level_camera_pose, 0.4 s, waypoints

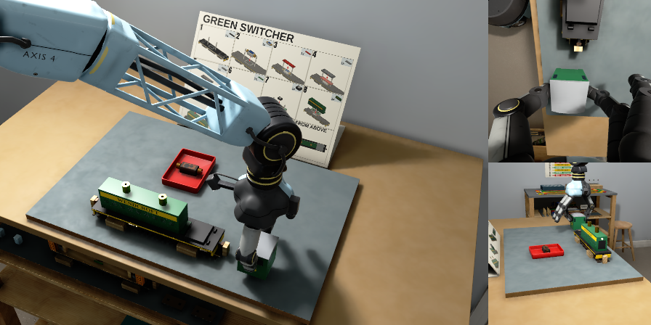R 63 768 631, 1 100 0, 38 0 93, 53, tips 0 -41 176, 30 107 170, 0 36 178, -30 106 170. Camera 857, 3 66 75, 100 -5 0
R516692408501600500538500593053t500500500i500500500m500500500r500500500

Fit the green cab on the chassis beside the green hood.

R497676418501600500538500593039t500508498i500489506m500487497r500492505
